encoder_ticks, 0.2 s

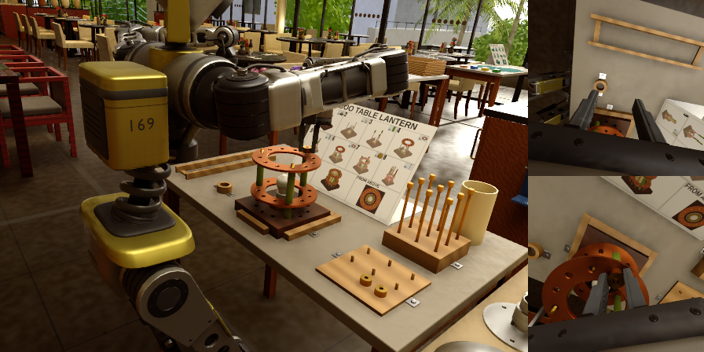R joints 100 11 -101 88 -80 81 -147, 433 13 950, 0 1 -100, 67 -74 0, 23. L joints 109 75 -98 124 -80 95 -40, 345 300 1002, 1 0 -100, 100 1 1, 51. Torso joints 396. Base. Camera -325 -745 1297, 58 72 -38, 79 -61 7
3184,2173,903,3049,1139,2974,376,23,3290,2899,929,3459,1134,3132,1592,51,396,0,0,2048

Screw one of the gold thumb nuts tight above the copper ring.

3200,2169,880,3050,1155,2955,705,0,3290,2899,928,3458,1133,3132,1592,51,396,0,0,2048
